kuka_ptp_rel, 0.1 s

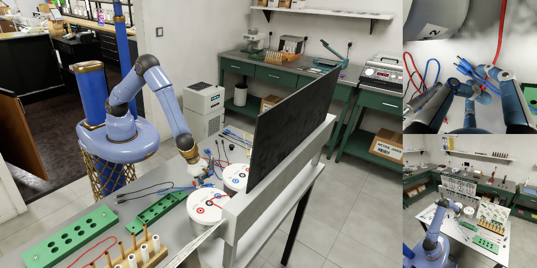R joints -6 40 -5 108 -133 -27 -93, 559 88 26, 21 28 -94, -55 -76 -35, 33, tips 0 28 103, 20 11 147, -20 11 146. Torso joints 580. Base. Camera 1102 -564 794, -57 64 -51, 75 67 2

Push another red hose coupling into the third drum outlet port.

PTP_REL {A1 0.26, A2 0.42, A3 0.26, A4 -0.09, A5 0.26, A6 0.31, A7 -0.41}
GRIP(33.0)
